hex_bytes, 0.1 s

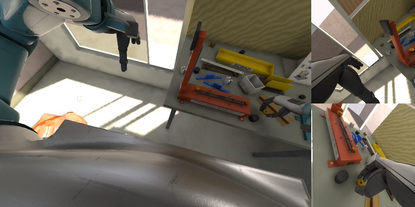R 531 523 209, 1 100 -1, -28 1 96, 18, tips 15 27 125, 24 59 126, 6 60 125. L -77 255 293, 0 100 0, -24 0 -97, 96, tips 15 12 123, 21 -106 124, 4 -106 125. Base. Camera 1362, 0 90 43, 100 0 0

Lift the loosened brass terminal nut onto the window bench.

7F77FA8427EB808886FA8800800800800800800800800800800800800800800800000800800800800800800800800800800800800
